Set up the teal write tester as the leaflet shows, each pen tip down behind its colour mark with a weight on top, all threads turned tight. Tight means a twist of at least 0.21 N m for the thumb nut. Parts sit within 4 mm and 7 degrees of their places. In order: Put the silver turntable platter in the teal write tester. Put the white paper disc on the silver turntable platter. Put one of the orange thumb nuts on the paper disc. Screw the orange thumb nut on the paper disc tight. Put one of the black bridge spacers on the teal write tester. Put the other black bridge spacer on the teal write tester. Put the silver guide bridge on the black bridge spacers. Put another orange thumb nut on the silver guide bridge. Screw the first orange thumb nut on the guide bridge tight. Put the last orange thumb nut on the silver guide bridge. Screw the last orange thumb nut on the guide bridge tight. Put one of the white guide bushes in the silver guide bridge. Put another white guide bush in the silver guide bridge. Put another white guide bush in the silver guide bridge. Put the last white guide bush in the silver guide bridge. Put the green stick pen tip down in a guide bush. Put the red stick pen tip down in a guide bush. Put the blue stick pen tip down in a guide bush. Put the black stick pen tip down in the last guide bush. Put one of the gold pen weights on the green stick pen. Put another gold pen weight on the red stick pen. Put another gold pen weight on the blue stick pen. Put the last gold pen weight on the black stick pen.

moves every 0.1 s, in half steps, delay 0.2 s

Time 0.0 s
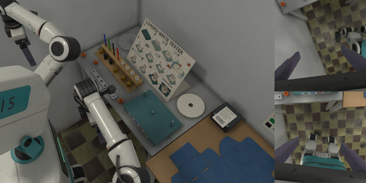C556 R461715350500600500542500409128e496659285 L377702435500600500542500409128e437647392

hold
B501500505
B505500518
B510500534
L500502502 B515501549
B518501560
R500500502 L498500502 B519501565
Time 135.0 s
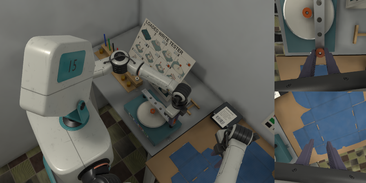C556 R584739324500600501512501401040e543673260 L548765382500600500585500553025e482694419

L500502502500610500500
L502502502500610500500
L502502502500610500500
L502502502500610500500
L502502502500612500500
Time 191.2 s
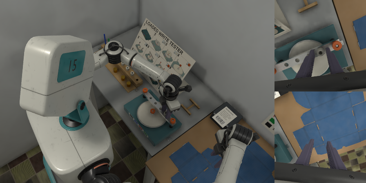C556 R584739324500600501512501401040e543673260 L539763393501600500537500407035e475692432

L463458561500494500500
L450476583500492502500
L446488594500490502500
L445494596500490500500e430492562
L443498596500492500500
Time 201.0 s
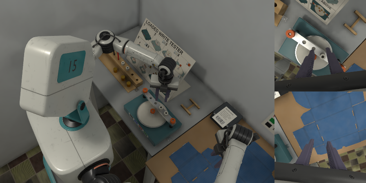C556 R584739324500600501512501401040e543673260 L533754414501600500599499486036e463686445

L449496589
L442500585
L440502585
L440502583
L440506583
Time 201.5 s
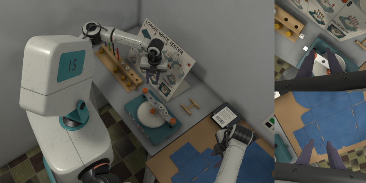C556 R584739324500600501512501401040e543673260 L519753439501600500599499485036e445686458

L440512583
L439522580
L439532576
L442540575e444514514
L444544573e446514510
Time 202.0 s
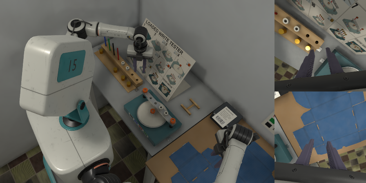C556 R584739324500600501512501401040e543673260 L502758461501600500599499485036e426690465

L448544568e453518508
L451542563e460516505
L463532547
L477518528
L491508512
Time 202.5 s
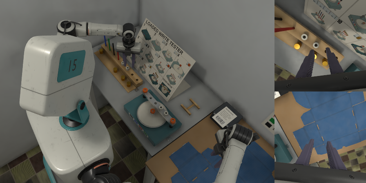C556 R583739324500600501512501401040e543673260 L489769478501600500599499485036e414694467

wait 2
L500500500
L500502500
L500510500
L502522498
L502534498500500502500
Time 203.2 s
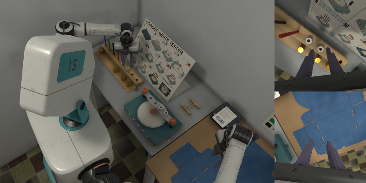C556 R584739324500600501512501401040e543673260 L487770480501600500599499485036e413695467

L502542500
L500536500
L500522500
L500510500
L500502500
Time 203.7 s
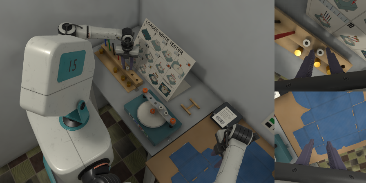C556 R584739324500600501512501401040e543673260 L488779480499600500599500485036e415698467

hold
L500500500500500500464
hold
hold
hold
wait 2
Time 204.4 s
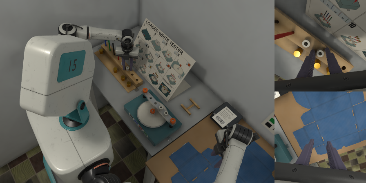C556 R584739324500600501512501401040e543673260 L488780480500600500599500485021e415698467

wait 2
L500488500
L500472500
L500450500
L503434497
L510426484
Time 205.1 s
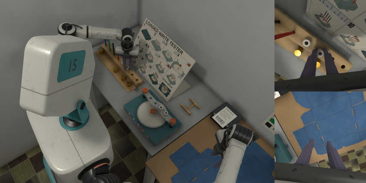C556 R584739324500600501512501401040e543673260 L488776480500600500599500485021e414696467

L518428465
L535446438e528476496
L548466417e543476493
L554474408
L554474406
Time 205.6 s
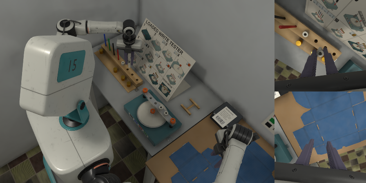C556 R583739324500600501512501401040e543673260 L493759470500600500599500485021e420690466

L554472408
L554472408
L554472408
L554476408
L554482406e570482465
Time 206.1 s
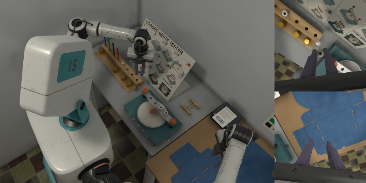C556 R584739324500600501512500401040e543673260 L508751444499600500599501485021e438685461

L554490406e571482459
L552496407
L549500413
L537500437
L523500460
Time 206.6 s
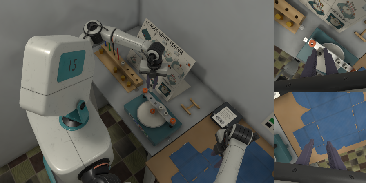C556 R584739324500600501512500401040e543672260 L523748418499600500599501486021e457682449

L510500482
L503500495
hold
hold
hold
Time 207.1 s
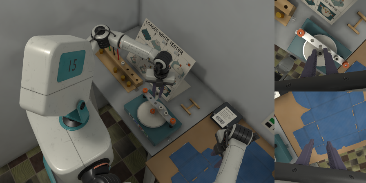C556 R584739324500600501512501401040e543673260 L527748411500600500599500485021e461682446

L500510500
L500522498
L499536496
L499546496
L498546498
L500538498
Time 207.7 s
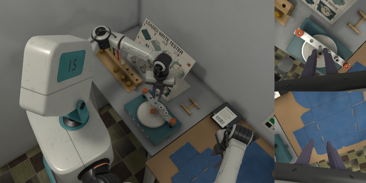C556 R584739324500600501512501401040e543673260 L527754410499600500599501485021e462686446

L500536500
L500540500
L500550502
L500554502
L500546502
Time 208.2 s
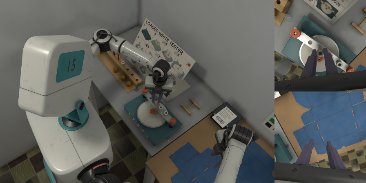C556 R583739324500600501512501401040e543672260 L527762410500600500599500485021e462690447

L500536500
L500530500
L500528500
L500522502
L500512502
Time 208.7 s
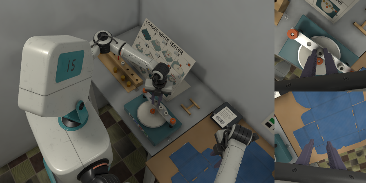C556 R583739324500600501512501401040e543673260 L527765410500600500599500485021e462691447

L500504500
L500498500
L500496500
hold
hold
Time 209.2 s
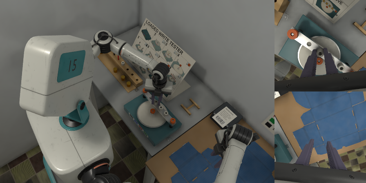C556 R584739324500600501512501401040e543673260 L527765410500600500599500485021e462691447

L500496500500500500515
hold
hold
hold
hold
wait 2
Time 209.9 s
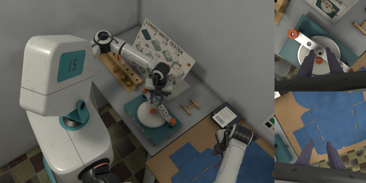C556 R584739324500600501512501401040e543672260 L527765410500600500599500485036e462691447

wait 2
L498490500
L500478502
L500460516
L500450535
L496458565e473478519
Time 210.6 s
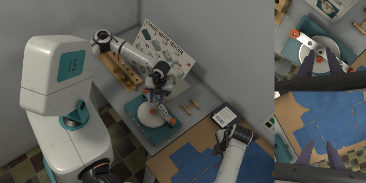C556 R584739324500600501512501401040e543673260 L527760411500600500599500485036e461688447

L490474590e463486526
L473488599e453496534
L460494595e440500540
L449496591
L442498585
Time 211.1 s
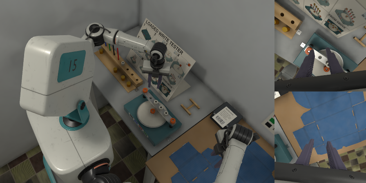C556 R584739324500600501512501401040e543673260 L522753434500600500599500485036e450685455

L438500584
L438502584
L438508584
L438514582
L439522580
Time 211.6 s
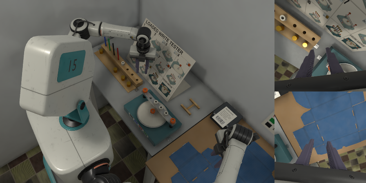C556 R584739324500600501512501401040e543673260 L505754457500600500599500485036e430688464

L441530581e440512511
L441540579e445514508
L442546573e452516505
L445546570
L450540565
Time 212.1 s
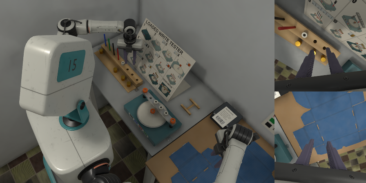C556 R584739324500600501512501401040e543673260 L488763479500600499599500485036e415692467

L463532547
L477520530
L491508514
L497502503
hold
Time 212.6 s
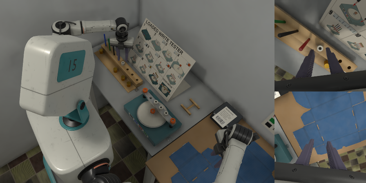C556 R584739324500600501512501401040e543673260 L480770490500600500599500485036e409695467

hold
L500510500
L502522500
L502536500
L502542498
L502536500
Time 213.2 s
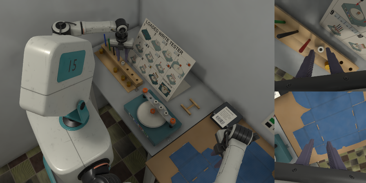C556 R584739324500600501512501401040e543673260 L480773490500600500599500485036e409696467

L500522500502498498500
L500510500
L500502500500500500500
hold
L500500498500500500464
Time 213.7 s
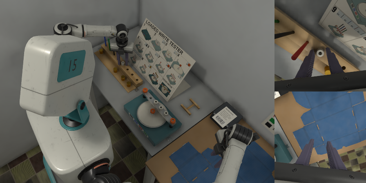C556 R584739324500600501512501401040e543673260 L480780490500600501599500486036e410698467

hold
L500500500
hold
hold
hold
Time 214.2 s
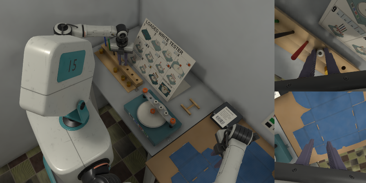C556 R584739324500600501512501401040e543673260 L480780490500600501599500486021e410698467

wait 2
L500490500
L500476500
L500458500
L500442498
L504430491
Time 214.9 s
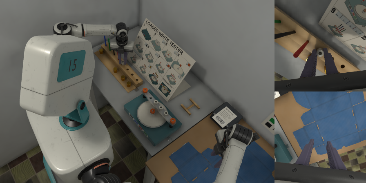C556 R584739324500600501512501401040e543673260 L480775490500600501599500486021e409697467

L511428480
L527444455e517472498
L543462430e527478498
L547472418e537486498
L548480415e542488497
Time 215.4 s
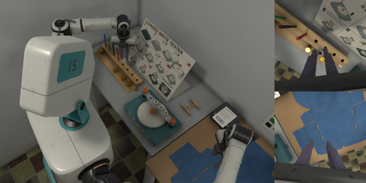C556 R584739324500600501512501401040e543673260 L486759480500600501599500486021e412691467

L551484413e548488495
L551482411e549488493
L551484413e554488490
L551484413e556484486
L551484413
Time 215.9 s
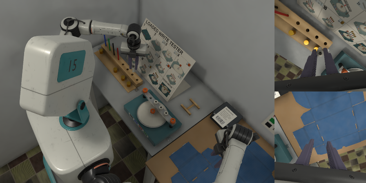C556 R584739324500600501512500401040e543673260 L499754456500600501599500486021e425687465

L551486413
L551486413
L551486413
L550486417
L544488424
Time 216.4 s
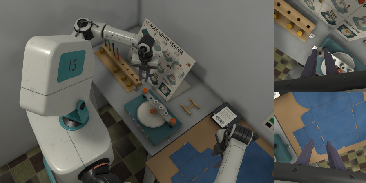C556 R584739324500600500512500401040e543673260 L513750432500600501599501486021e443684458

L531492446
L520494468
L509496486
L503500495
hold
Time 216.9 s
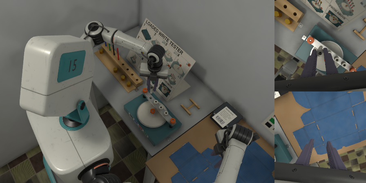C556 R584739324500600501512501401040e543673260 L521748419500600501599500486021e454682452

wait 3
L498500502
hold
L500500502
hold
hold
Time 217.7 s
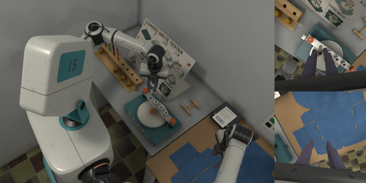C556 R584739324500600501512501401040e543673260 L521748420500600501599500486021e453683452

hold
L500508498
L499516496
L500530492
L500540492e502510500
L499540496
L500534498
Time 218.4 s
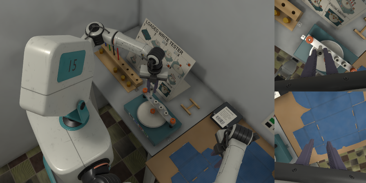C556 R584739324500600501512501401040e543673260 L521753418500600501599500486021e454685452

L500532500
L500532500
L500536500
L500544500
L500550500
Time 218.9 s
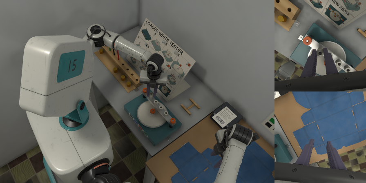C556 R583739324500600501512501401040e543673260 L521760418501600501599500486021e455688452

L498548500
L498540500
L500532500
L500530500
hold
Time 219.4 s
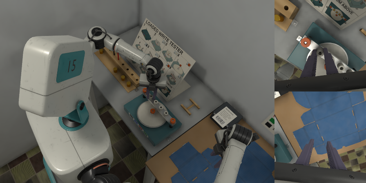C556 R583739324500600501512501401040e543673260 L521765418501600501599499486021e455690452

L498522500
L498514500
L500506500
L500498500
L500496500
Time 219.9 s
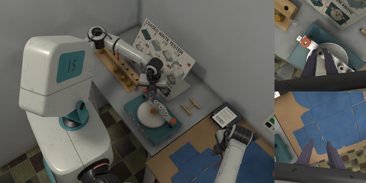C556 R583739324500600501512501401040e543673260 L521765418501600501599500486021e455690453

hold
hold
L500496500498500500515
hold
hold
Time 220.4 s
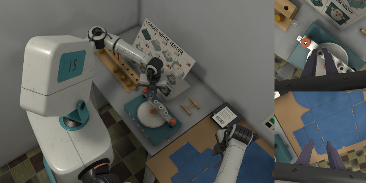C556 R584739324500600501512501401040e543673260 L521765418500600501599500486021e455690453

hold
hold
hold
hold
hold
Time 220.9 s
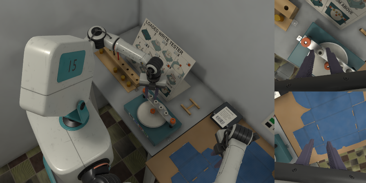C556 R584739324500600501512501401040e543673260 L521765418501600500599499486036e454690453

hold
L498490500
L498478502
L493460511
L484448527
L468450552
L453462573500500502497
